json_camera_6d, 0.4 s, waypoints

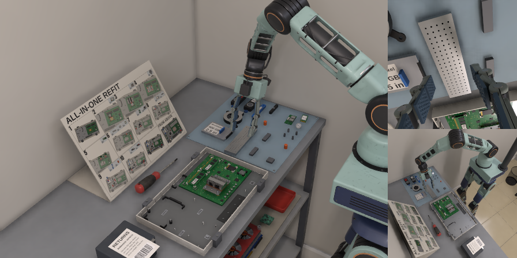R 171 -4 1701, -15 93 34, 84 30 -45, 59. Base. Camera 1077, -3 -80 -60
{"arm": {"position": [0.171, -0.004, 1.701], "rotation": [0.519, -0.214, 0.828, 0.841, 0.302, -0.449], "gripper": 0.059}, "base": [0.000, 0.000, 0.000]}

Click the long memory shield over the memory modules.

{"arm": {"position": [0.172, 0.018, 1.718], "rotation": [0.517, -0.214, 0.829, 0.842, 0.300, -0.447], "gripper": 0.059}, "base": [0.000, 0.000, 0.000]}
